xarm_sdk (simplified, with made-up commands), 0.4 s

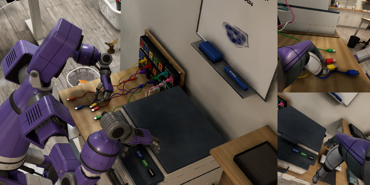R 341 -481 459, 0 0 -100, 100 0 0, 96, tips 15 -12 123, 21 106 124, 4 106 125, -13 107 122. L 404 197 33, -61 -21 -77, -32 95 0, 8, tips 15 -31 125, 15 -63 125, 7 -43 74, -10 -40 67. Base. Camera -61 -1308 1675, 30 64 -71, 92 -38 4
right.set_servo_cartesian([340.7, -481.4, 458.7, -179.9, 0.0, 90.0])
right.set_gripper_position(850)
right.move_thumb(14.9, -12.0, 123.1)
right.move_index(21.1, 105.6, 124.2)
right.move_middle(4.0, 106.3, 125.3)
right.move_ring(-12.5, 106.7, 121.6)
left.set_servo_cartesian([403.9, 196.6, 32.7, -179.9, -39.9, -161.3])
left.set_gripper_position(67)
left.move_thumb(15.3, -30.6, 124.6)
left.move_index(15.2, -62.9, 125.2)
left.move_middle(6.7, -43.4, 74.4)
left.move_ring(-9.9, -40.1, 66.6)
base.move(0.0, 0.0, 0.0)

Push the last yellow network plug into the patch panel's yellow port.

right.set_servo_cartesian([340.5, -481.4, 458.8, -179.9, -0.1, 90.0])
left.set_servo_cartesian([387.1, 191.2, 13.5, -179.9, -39.9, -161.2])
left.move_thumb(15.4, -30.4, 124.7)
left.move_index(15.7, -62.8, 125.5)
left.move_middle(6.6, -43.4, 74.5)
left.move_ring(-9.9, -40.1, 66.7)
